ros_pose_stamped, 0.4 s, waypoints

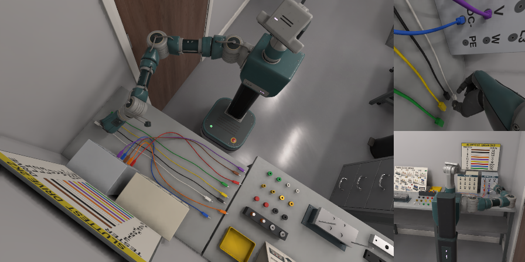R 633 -482 47, 2 -67 -74, 100 2 2, 9, tips 15 30 124, 15 64 125, 6 43 74, -10 40 66, -21 40 59. Base. Camera 704 -1 1003, -28 -11 -95, -55 84 6
pose: {position: {x: 0.6331, y: -0.4816, z: 0.0473}, orientation: {x: 0.655, y: 0.663, z: -0.248, w: 0.262}}
gripper: {position: 0.0092}
thumb: {thumb_x: 0.0151, thumb_y: 0.0296, thumb_z: 0.1242}
index: {index_x: 0.0153, index_y: 0.0643, index_z: 0.1253}
middle: {middle_x: 0.0060, middle_y: 0.0432, middle_z: 0.0736}
ring: {ring_x: -0.0096, ring_y: 0.0402, ring_z: 0.0657}
little: {little_x: -0.0210, little_y: 0.0395, little_z: 0.0592}
base: {forward: 0.0000, left: 0.0000, turn_left: 0.000}

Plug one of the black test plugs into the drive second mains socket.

pose: {position: {x: 0.6372, y: -0.4896, z: 0.0107}, orientation: {x: 0.661, y: 0.657, z: -0.253, w: 0.260}}
gripper: {position: 0.0088}
thumb: {thumb_x: 0.0144, thumb_y: 0.0297, thumb_z: 0.1242}
index: {index_x: 0.0147, index_y: 0.0643, index_z: 0.1250}
middle: {middle_x: 0.0059, middle_y: 0.0434, middle_z: 0.0739}
ring: {ring_x: -0.0097, ring_y: 0.0404, ring_z: 0.0653}
little: {little_x: -0.0207, little_y: 0.0395, little_z: 0.0588}
